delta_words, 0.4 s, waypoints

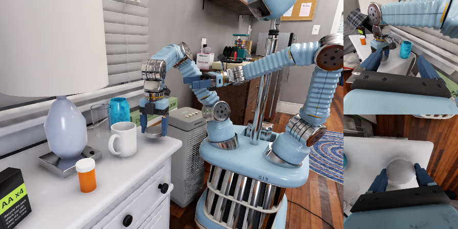R -57 316 697, 0 100 -1, 95 0 -31, 72. L 80 159 832, -96 11 -25, -25 0 97, 94. Camera 1014, 1 34 94, 100 -2 0

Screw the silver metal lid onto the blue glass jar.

R left 15 up 107 away 42 ccw 27 close 10 L left 15 down 12 away 3
